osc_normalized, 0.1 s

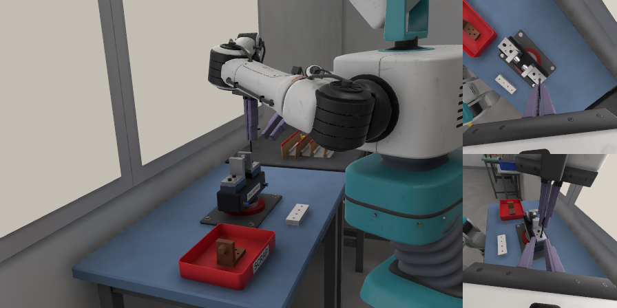R 531 -99 1050, 0 82 -58, 100 -1 0, 24. L 537 -27 1061, 0 1 -100, 98 -20 0, 4. Base. Camera -344 812 1355, 73 -63 -27, -66 -75 -6

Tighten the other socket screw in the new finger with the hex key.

[0.000, 0.000, 0.000, 0.000, 0.000, 0.000, 0.63, 0.000, 0.000, -0.007, 0.000, 0.000, 0.000, 0.99, 0.000, 0.000, 0.000]
